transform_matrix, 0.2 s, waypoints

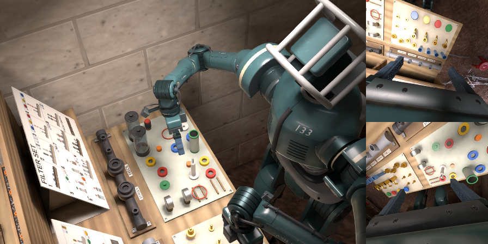R 344 -268 267, 0 30 -95, -29 -91 -29, 110. L 406 199 413, 0 0 -100, 0 100 0, 110. Base. Camera 721 586 1530, -27 -57 -78, -88 48 -5
right matrix: 0.956 -0.293 0.001 0.344 -0.280 -0.912 0.299 -0.268 -0.087 -0.286 -0.954 0.267; gripper: 0.110
left matrix: -1.000 0.000 0.000 0.406 0.000 1.000 -0.001 0.199 0.000 -0.001 -1.000 0.413; gripper: 0.110
base: 0.000 0.000 0.000

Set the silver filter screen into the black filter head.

right matrix: 0.797 -0.604 0.004 0.333 -0.587 -0.773 0.240 -0.293 -0.141 -0.194 -0.971 0.257
left matrix: -1.000 0.000 0.000 0.406 0.000 1.000 0.000 0.199 0.000 0.000 -1.000 0.412
